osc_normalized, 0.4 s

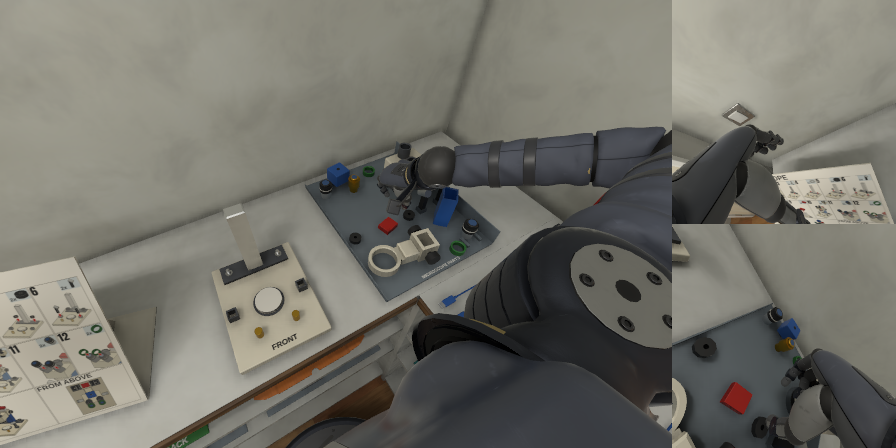R 418 -504 102, 0 -30 -95, 100 3 0, 26, tips 15 19 125, 15 75 125, 6 43 74, -10 40 66, -22 40 60. L 550 200 443, 0 0 -100, -100 0 0, 96, tips 15 12 123, 21 -106 124, 4 -106 125, -13 -107 122, -28 -104 102. Base. Head -40 50. Camera 108 -50 646, 49 -41 -77, -64 -76 0

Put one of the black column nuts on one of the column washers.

[-0.096, -0.268, -0.272, -0.046, -0.002, 0.098, 0.46, 0.000, 0.000, 0.000, 0.000, 0.000, 0.000, 0.000, 0.000, 0.000, 0.000, 0.000, 0.000, 0.000, 0.000, 0.000, 0.000, 0.000, 0.000, 0.000, 0.000, 0.000, -1.00, 0.000, 0.000, 0.000, 0.000, 0.000, 0.000, 0.000, 0.000, 0.000, 0.000, 0.000, 0.000, 0.000, 0.000, 0.000, 0.000, 0.000, 0.000, 0.000, 0.000]
